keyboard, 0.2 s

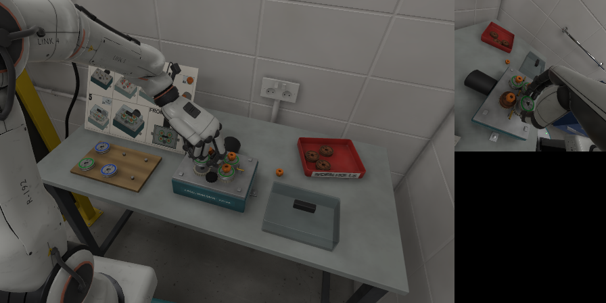R -50 563 578, 1 100 -1, 93 -1 -38, 42, tips 22 33 177, 34 97 178, 9 97 178, -15 61 79, -31 59 72. Base. Camera 699, 3 68 73, 100 -4 0

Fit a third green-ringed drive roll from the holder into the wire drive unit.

> f5 w1 x14
